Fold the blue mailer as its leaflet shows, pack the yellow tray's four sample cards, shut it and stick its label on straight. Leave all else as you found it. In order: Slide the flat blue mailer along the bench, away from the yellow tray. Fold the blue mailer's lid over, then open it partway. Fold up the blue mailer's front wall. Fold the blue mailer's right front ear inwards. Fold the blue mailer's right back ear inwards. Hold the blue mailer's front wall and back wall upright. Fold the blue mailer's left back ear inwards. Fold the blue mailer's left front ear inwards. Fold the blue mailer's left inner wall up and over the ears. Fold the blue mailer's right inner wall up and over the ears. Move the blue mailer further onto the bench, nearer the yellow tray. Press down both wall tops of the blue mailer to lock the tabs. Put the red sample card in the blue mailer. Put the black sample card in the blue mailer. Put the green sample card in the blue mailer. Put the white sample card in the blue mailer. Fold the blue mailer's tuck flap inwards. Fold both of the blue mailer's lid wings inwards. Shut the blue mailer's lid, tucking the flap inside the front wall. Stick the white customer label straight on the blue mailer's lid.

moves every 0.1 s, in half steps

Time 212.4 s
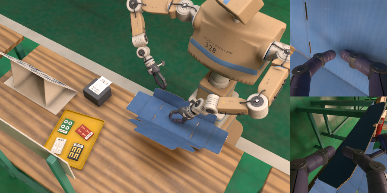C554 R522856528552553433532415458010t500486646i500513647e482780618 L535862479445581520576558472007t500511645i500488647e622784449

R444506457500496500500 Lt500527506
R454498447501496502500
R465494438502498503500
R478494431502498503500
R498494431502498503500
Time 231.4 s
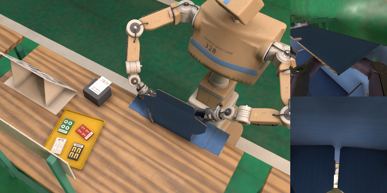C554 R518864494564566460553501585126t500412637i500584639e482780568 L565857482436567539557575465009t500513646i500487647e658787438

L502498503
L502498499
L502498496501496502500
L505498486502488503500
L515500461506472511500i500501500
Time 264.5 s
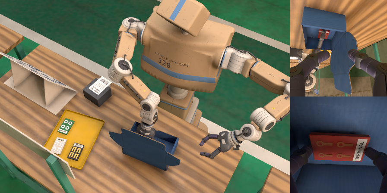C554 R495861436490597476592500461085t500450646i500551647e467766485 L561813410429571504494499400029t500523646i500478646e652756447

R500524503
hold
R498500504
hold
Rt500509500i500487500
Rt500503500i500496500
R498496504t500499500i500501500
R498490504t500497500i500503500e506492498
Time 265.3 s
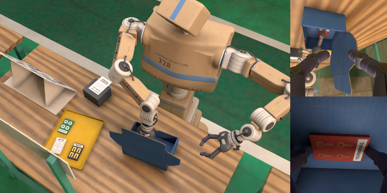C554 R495862436490597476592500461088t500448646i500553647e467768485 L561813410429571504494499400029t500523646i500478646e652756447

R498474504t500495500i500504500e502480499
R498438504t500491500i500508500e500458503
R495408506t500493500i500506500
R484404512i500503500
R467416520
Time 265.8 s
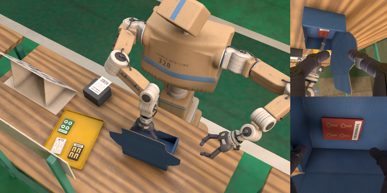C554 R493843437490596476592500461103t500440646i500559647e464756487 L561812410429570504494499400029t500523646i500478646e652756447

R438444535
R414468546
R402486553e411482541
R399496552e413488547
R400500547e418498551
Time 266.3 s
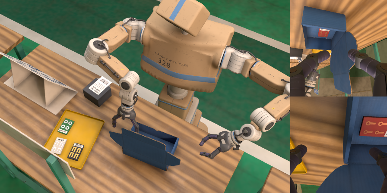C554 R468838449490596476592500461103t500439646i500559647e442748497 L561812410429571504494499400029t500523646i500478646e652756447

R398500538498500501500e422502555
R397502527497498502500e432506555
R391502516492496503500e435510560
R393504502486496505500
R391504490483494508500
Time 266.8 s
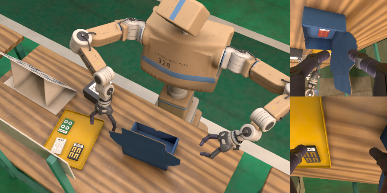C554 R440839452488594468593499464103t500439646i500559647e422750514 L561813410429571504494499400029t500523646i500478646e652756447

R393506479480492507500
R394506471479492509500
R396508464476492508500
R404506460476492508500e479528529
R440502475e491516512
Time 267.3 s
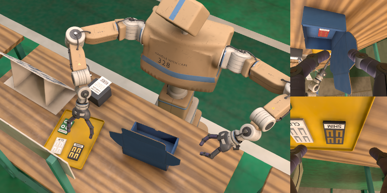C554 R413841443485586451596500471103t500439646i500559647e412758527 L561812410429571504494499400029t500523646i500478646e652756447

R481498492494498502500e498506501
hold
hold
hold
hold
R498500491t500513500i500489500
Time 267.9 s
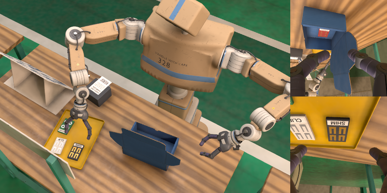C554 R412841442485585449596500472103t500439646i500559647e412758527 L561812410429571504494499400029t500523646i500478646e652756447

R497502482
R494504479i500489500
R494506479t500504500i500496500
R494510482t500503500i500496500
R495514484t500504500i500496500
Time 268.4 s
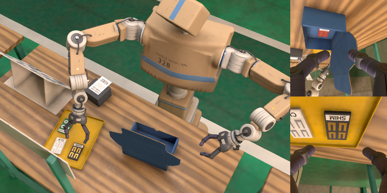C554 R410843436485585449596499472078t500453646i500547647e414760522 L561813410429571504494499400029t500523646i500478646e652756447

R495518486t500500499i500496500
R496520488t500501500
R496522488t500498500i500499500
R496524488t500503500i500494499
R497524490t500501500i500500499
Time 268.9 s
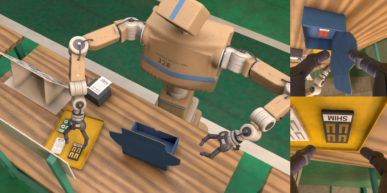C554 R409850432485585449596499472072t500455646i500543647e416765518 L561812410429571504494499400029t500523646i500478646e652756447

R498526491t500505500i500493500
R500528493t500501500i500502500
R498532494
R498540497
R499542498
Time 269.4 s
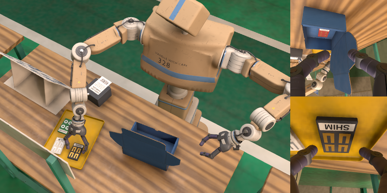C554 R408859430485585449596500472068t500457646i500542646e419771514 L561812410429571504494499400029t500523646i500478646e652756447

R499526498
hold
hold
hold
Rt500506500i500494501
Rt500502500i500497500
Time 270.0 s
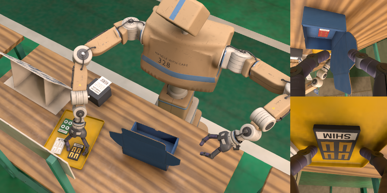C554 R408862429485585449596500472069t500457646i500542646e420774513 L561813410429571504494499400029t500523646i500478646e652756447

Rt500506500i500490500
Rt500510499i500483498
Rt500513498i500482497
Rt500513498i500484497
Rt500514498i500486497
hold
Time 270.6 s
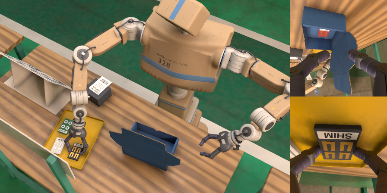C554 R408862429485585449596500471050t500464646i500531645e420774513 L561812410429571504494499400029t500523646i500478646e652756447

Ri500485497
R504496505
R503474508e499480498
R506448511
R519436518
R536440530500504500500
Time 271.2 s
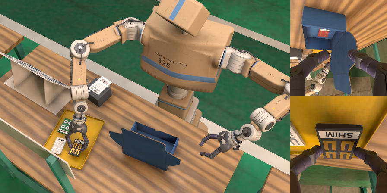C554 R411853432485585449596500471050t500466646i500532646e417767516 L561812410429571504494499400029t500523646i500478646e652756447

R562442541500508500500
R584450547500510500500
R596458552500510500500e508462497
R601466553502508499500e518464481
R603474555503506500500
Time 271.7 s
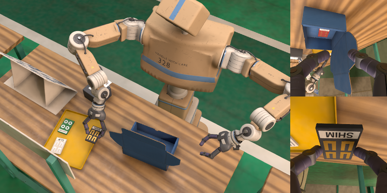C554 R434841445481584450593500463050t500466646i500532646e417757518 L561812410429571504494499400029t500523646i500478646e652756447

R600482554503504500500
R602486550502504499500
R601490539
R601494510500502500500
R598496480e592488426
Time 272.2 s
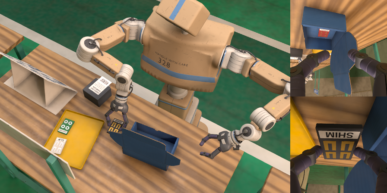C554 R461839452480585451592500461050t500466646i500532646e431752504 L561813410429571504494499400029t500523646i500478646e652756447

R600498463e607478433
R601498458e608484444
R597498458e597500456
R585502463e583514467
R577522466e578528470
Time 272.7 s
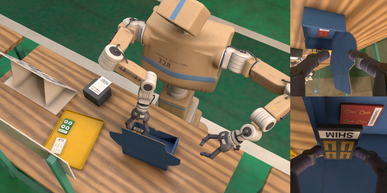C554 R487840440479585451592500461050t500466646i500532646e458750490 L561812410429571504494499400029t500523646i500478646e652756447

R564544471
R538550484
R516546495
R504546502e507546492
R502544503
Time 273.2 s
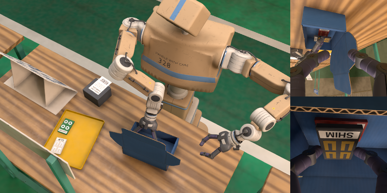C554 R495854437479585451592500461050t500466646i500532646e468761485 L561813410429571504494499400029t500523646i500478646e652756447

R501542502
R501538502
R500524503
R498506504
hold
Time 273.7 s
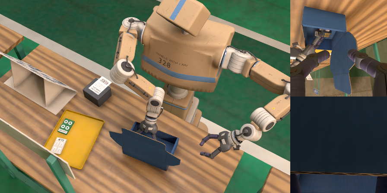C554 R495860436479585451592500461050t500466646i500532646e469768485 L561813410429571504494499400029t500523646i500478646e652756447

hold
R498500504t500505499i500492499
R498496504t500500501i500499500
R498486504t500498500i500502500
R498470504t500496500i500504500
R498434504t500493499i500508500
R492404506t500495500
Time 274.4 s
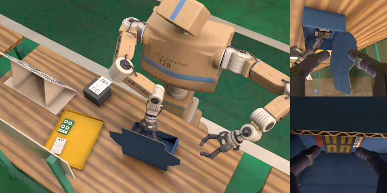C554 R495854437480585451592500461059t500461646i500537646e468763485 L561813410429571504494499400029t500523646i500478646e652756447

R471406518e465426517
R444428533e454424525
R420458544506500498500e430440534
R404482549512500496500
R394494549518500494500
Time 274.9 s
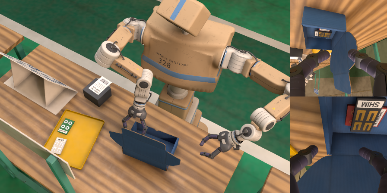C554 R479838445481587454592500462067t500458646i500541646e451747493 L561812410429570504494499400029t500523646i500478646e652756447

R393498547521500491500
R390498547520500493500
R391498546514500495500
R390500544510500497500
R391500541510500497500
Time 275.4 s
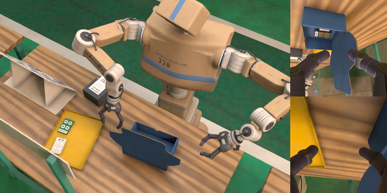C554 R450838457487594467592500462067t500458646i500541646e424748512 L561812410429571504494499400029t500523646i500478646e652756447

R386502539509500498500
R390502537508500497500
R390502537506498498500
R387502537506498498500e471510560
R389504533504498499500e480514546
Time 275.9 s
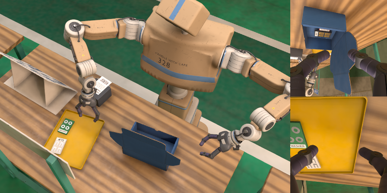C554 R419839467490596474593499463067t500458646i500541646e411752533 L561812410429571504494499400029t500523646i500478646e652756447

R389502530503498500500
R389504530503498500500
R396502525501498502500e491524517
R437502516
R480500507
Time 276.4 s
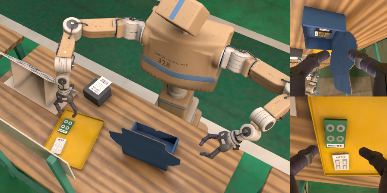C554 R392841473492597475593499465067t500458646i500541646e407757542 L561812410429571504494499400029t500523646i500478646e652756447

hold
R504496502501500502500
hold
R502504499t500501500i500498500
R497536482i500499500
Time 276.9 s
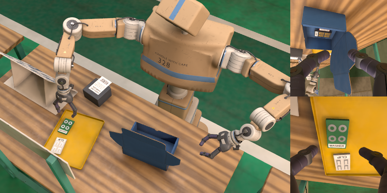C554 R392841473491597476594500465067t500458646i500541646e407757541 L561812410429571504494499400029t500523646i500478646e652756447

R491568469
R491574469
R494564479
R497554490
R499544496
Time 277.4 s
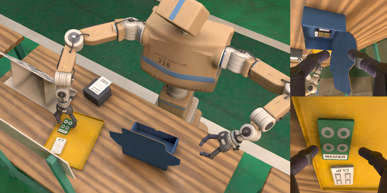C554 R390859467491597476594500465065t500459646i500541646e409766531 L561813410429571504494499400029t500523646i500478646e652756447

R500524500
R501506502
Ri500500501
hold
Rt500506500i500495501
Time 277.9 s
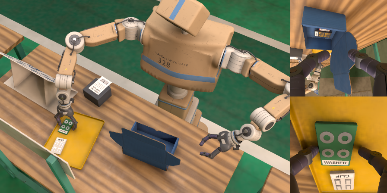C554 R390862466491597476594500465065t500459646i500540646e410768530 L561812410429571504494499400029t500523646i500478646e652756447

Rt500510500
Rt500505500
Rt500505500i500495500
Rt500504500i500495500
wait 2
Rt500506499i500489499
Rt500511498i500483497
Ri500482497
Rt500512497i500482496
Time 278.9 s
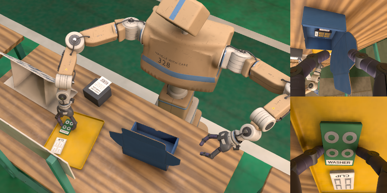C554 R390862466491597476594500465050t500468646i500535646e410768530 L561812410429571504494499400029t500523646i500478646e652756447

Ri500482497
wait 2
R500472507
R506444511
R520438507
R538448506500502500500
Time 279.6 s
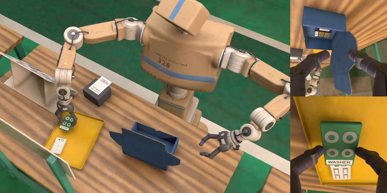C554 R393852467491597476593500464050t500469646i500535646e409764533 L561812410429571504494499400029t500523646i500478646e652756447

R567454499e503472500
R594458491e509470485
R610464486502502499500e516474468
R618468482e521476456
R620472478500502500500
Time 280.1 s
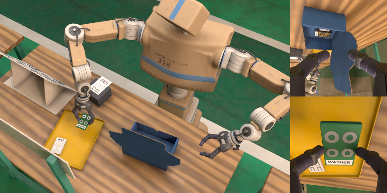C554 R420843463490597476593500463050t500469646i500535646e411756530 L561812410429571504494499400029t500523646i500478646e652756447

R621476477
R620480476500502497500
R619484474
R616488471
R617492465e576488419
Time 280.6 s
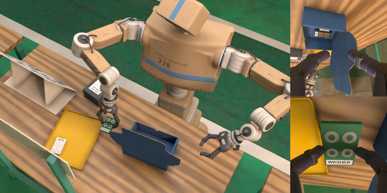C554 R452839455490597476592500462050t500469646i500535646e424753511 L561813410429571504494499400029t500523646i500478646e652756447

R612494459500502500500
R608496457
R605498457
R601500455e599496449
R594506458e599496459
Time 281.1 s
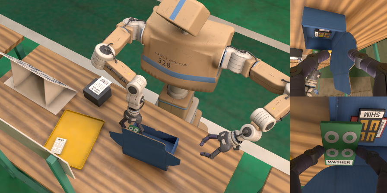C554 R481839443489597477592501461050t500469646i500535646e449751493 L561813410429571504494499400029t500523646i500478646e652756447

R586516461e593510466
R562534472
R539548482
R521550491
R509548498
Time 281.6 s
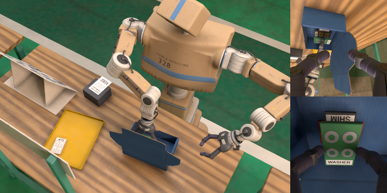C554 R495851436489597477592501461050t500469646i500535646e466758486 L561813410429571504494499400029t500523646i500478646e652756447

R503546500
R502542503
R501526504
hold
R498500504
hold
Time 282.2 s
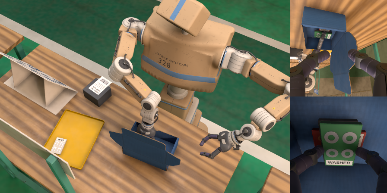C554 R495858436490597476592500461051t500468646i500535646e468765485 L561813410429571504494499400029t500523646i500478646e652756447

Rt500509499i500487498
Rt500503500i500495500
R498496504t500499500i500501500
R498484504t500497500i500503500
R498466504t500495500i500505500
R495432504t500491500i500507500
R487408510t500493500i500503500
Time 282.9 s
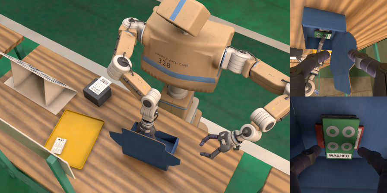C554 R495851436490597476592500461062t500462646i500540647e466760486 L561813410429571504494499400029t500523646i500478646e652756447

R457416526
R426442542e426444532
R405468550e415456540
R396488555e407476546
R393500555e408492551
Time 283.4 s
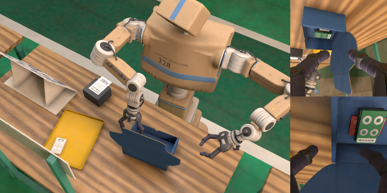C554 R476837446490596476592500461067t500458646i500542647e446747495 L561813410429571504494499400029t500523646i500478646e652756447

R392500550e410502557
R390500544500498500500e412512563
R391500536498498501500
R390502527494496502500
R387502521492494503500
